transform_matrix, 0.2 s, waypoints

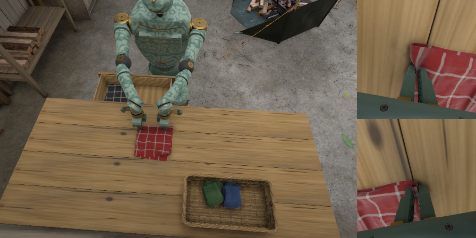R 728 -60 796, 16 -1 -99, -99 -1 -16, 10. L 725 91 799, 15 -1 -99, 99 0 15, 7. Base. Camera 1256 190 1900, -48 -2 -88, -6 100 1
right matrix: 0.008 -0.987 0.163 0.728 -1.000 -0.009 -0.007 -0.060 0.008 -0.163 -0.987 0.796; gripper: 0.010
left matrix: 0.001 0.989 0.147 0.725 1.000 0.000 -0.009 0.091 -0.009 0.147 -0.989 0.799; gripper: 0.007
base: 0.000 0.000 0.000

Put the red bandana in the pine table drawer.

right matrix: 0.007 -0.986 0.164 0.730 -1.000 -0.009 -0.008 -0.061 0.010 -0.164 -0.986 0.795; gripper: 0.005
left matrix: 0.001 0.989 0.151 0.726 1.000 0.000 -0.009 0.091 -0.009 0.151 -0.989 0.797; gripper: 0.002
